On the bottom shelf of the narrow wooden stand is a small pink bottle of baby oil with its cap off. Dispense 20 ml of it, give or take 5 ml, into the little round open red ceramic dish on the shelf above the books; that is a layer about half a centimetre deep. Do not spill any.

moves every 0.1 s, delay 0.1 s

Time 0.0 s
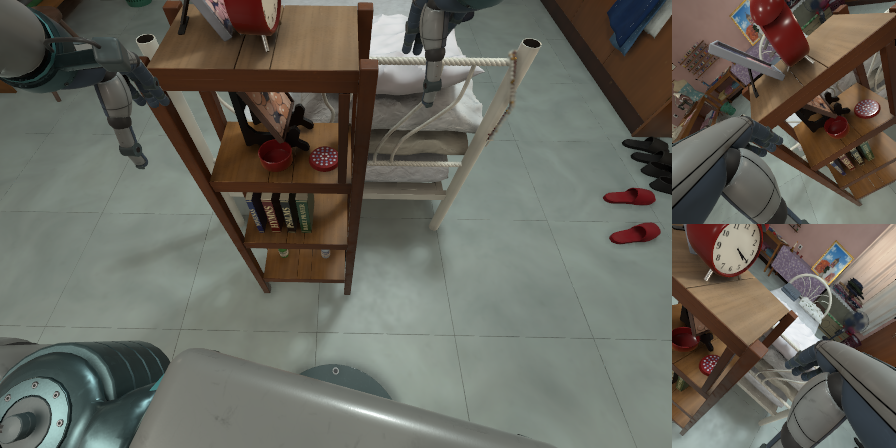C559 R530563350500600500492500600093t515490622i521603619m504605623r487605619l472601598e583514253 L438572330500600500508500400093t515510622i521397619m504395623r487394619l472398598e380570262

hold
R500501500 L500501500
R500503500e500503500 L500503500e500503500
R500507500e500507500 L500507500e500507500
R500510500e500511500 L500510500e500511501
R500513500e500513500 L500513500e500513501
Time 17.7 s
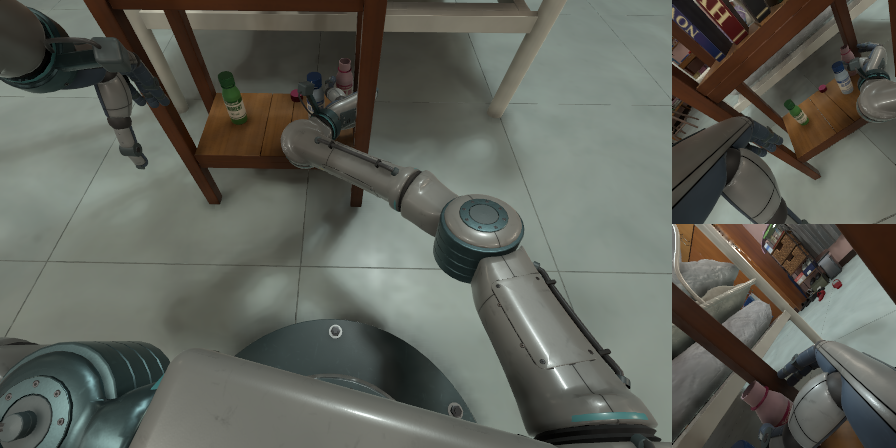C559 R508606405492510599600501508057t515512622i524584623m506584623r491531578l482532570e543587295 L438572330500600500508500400093t515510622i521397619m504395623r487394619l472398598e380570261

R499504502
R499501500500500499500
hold
hold
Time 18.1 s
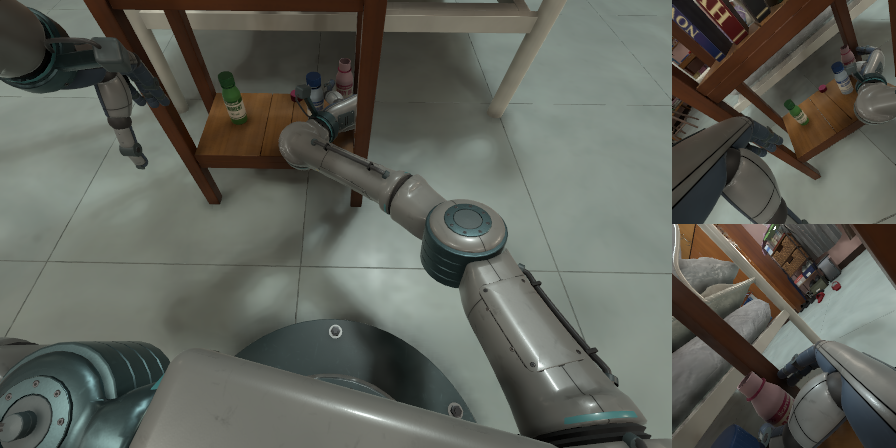C559 R508608405493510599600500507057t515512622i524584623m506584623r491531578l482532570e541588294 L438572330500600500508500400093t515510622i521397619m504395623r487394619l472398598e380570261

Rt500506500i500498500m500495500
hold
Rm500495500
Ri500499500m500494500
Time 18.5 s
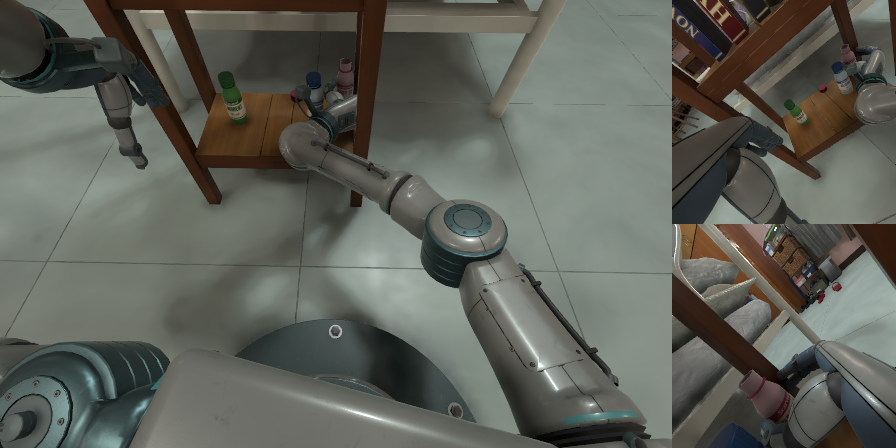C559 R508608405493510599600500507049t515517622i524582623m506579623r491531578l482532570e541588294 L438572330500600500508500400093t515510622i521397619m504395623r487394619l472398598e380570261

Ri500499500m500494500
Rm500494500
Rt500496500i500499500m500494500
Rm500494500
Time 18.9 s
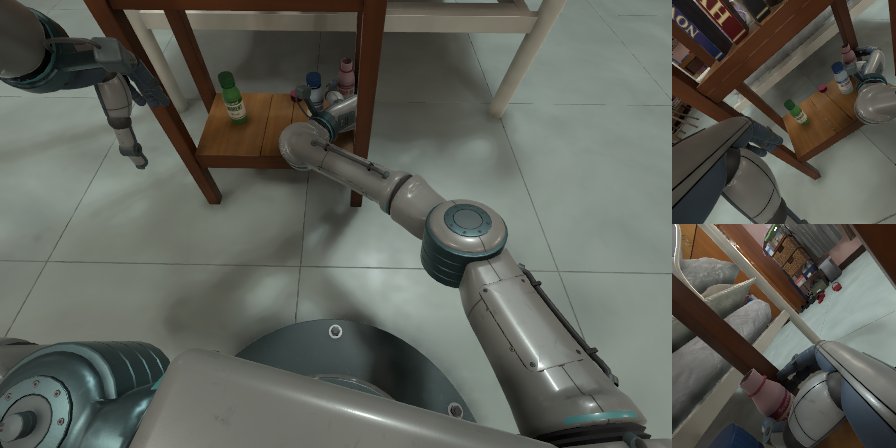C559 R508608405493510599600500507044t515517622i524581623m506572623r491531578l482532570e541588294 L438572330500600500508500400093t515510622i521397619m504395623r487394619l472398598e380570261

Ri500504500m500494500
Rm500494500
Rm500494500
Ri500503500m500494500
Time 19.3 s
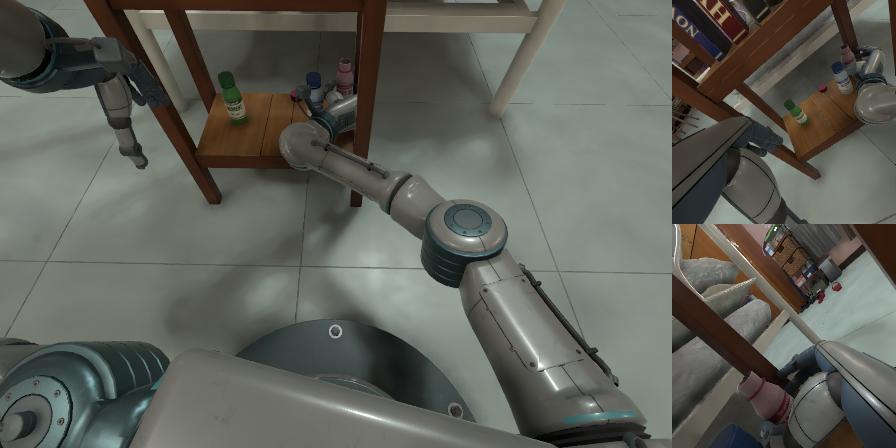C559 R508608405493510599600500507047t515513622i524585623m506565624r491531578l482532570e541588294 L438572330500600500508500400093t515510622i521397619m504395623r487394619l472398598e380570261

Rt500506499i499501500m500498499
Rt501515497i499496500m500495497r500500497l501500498
Rt501523495i499491500m500491495r500499496l502499496
Rt501522495i499491500m500488495r500499496
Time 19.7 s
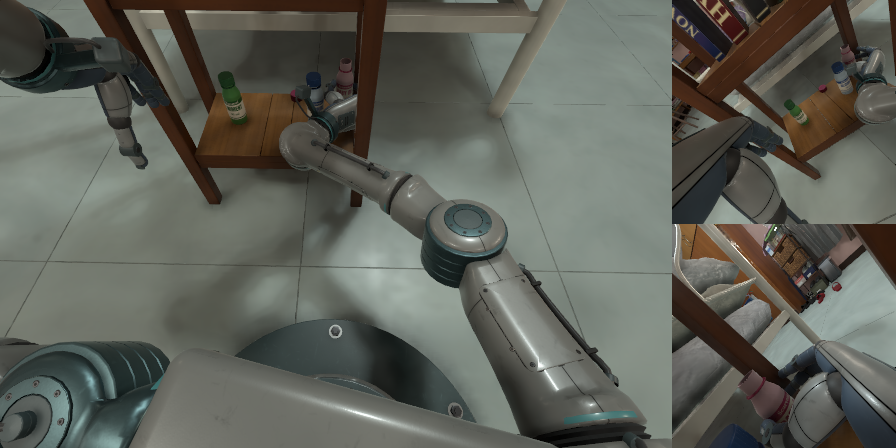C559 R508608405493510599600500507040t516519621i523582623m506566623r492531576l482532568e541588294 L438572330500600500508500400093t515510622i521397619m504395623r487394619l472398598e380570261

Ri500493500m499484494r500499496l502499496
R500497500t499518496i500495500m499482493r500499496l501499496
R500494500t499520495i500494499m499478492r500499496l501499496
R500492500t499521495i500495499m500478492r500499496l501499496
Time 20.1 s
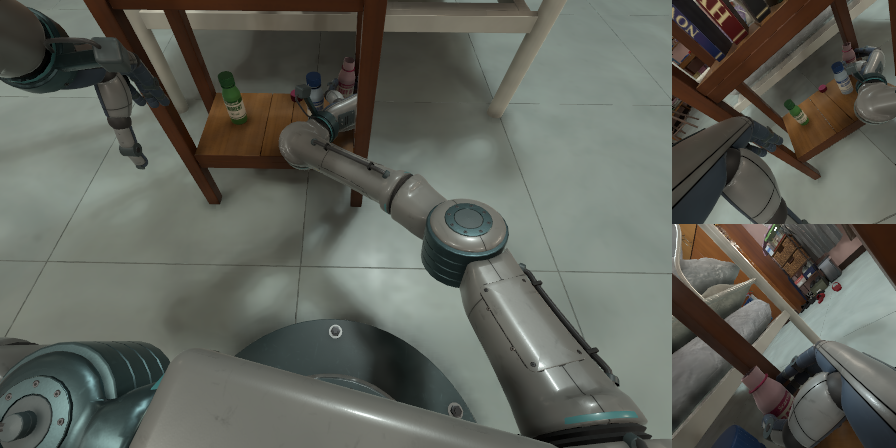C559 R508607405493510599600500507034t517521622i523574623m506566624r492530572l483530563e541587295 L438572330500600500508500400093t515510622i521397619m504395623r487394619l472398598e380570261

R499491500r500499496l501500496
R500494500r500499496
R500498500r500499496
Rm496478491r500500496l500501498
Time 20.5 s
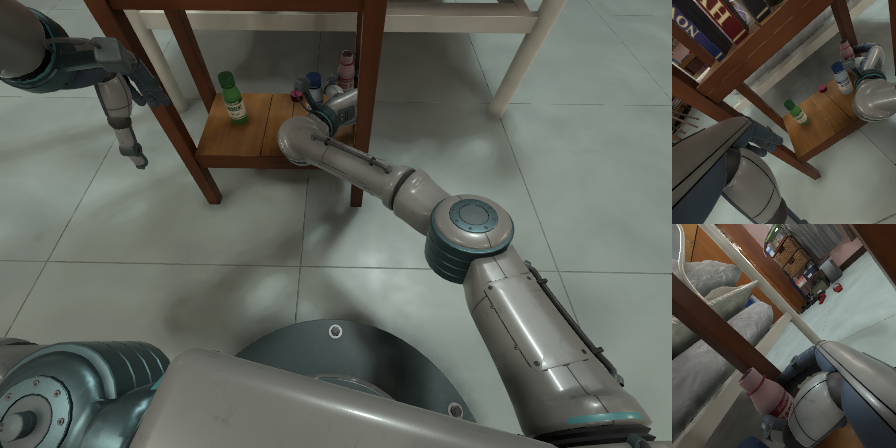C559 R508604405493510599600500507033t517520622i523570622m509566625r492528568l484530559e542586295 L438572330500600500508500400093t515510622i521397619m504395623r487394619l472398598e380570261

hold
R500499500
R500495498r500500497
R501491496501499501500
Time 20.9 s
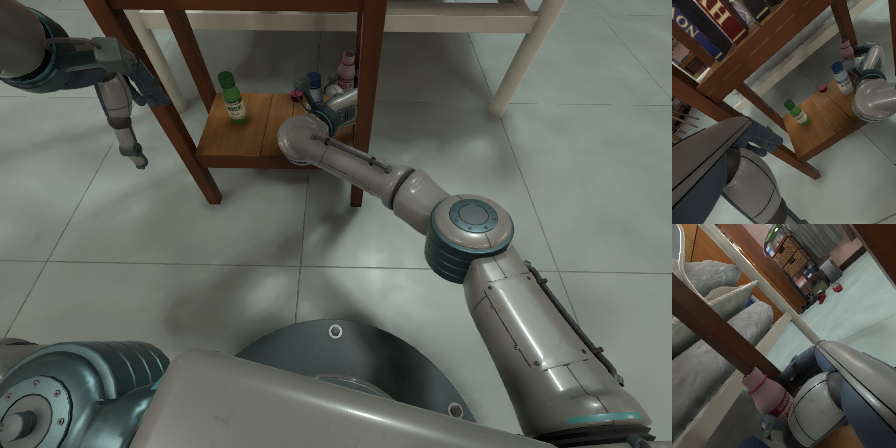C559 R508604405493510599600500507032t517521622i523570622m506565625r492529566l483531557e542585295 L438572330500600500508500400093t515510622i521397619m504395623r487394619l472398598e380570261

R501488495
R501487496501499501500
R499486496501498501500
R500486497501498500500
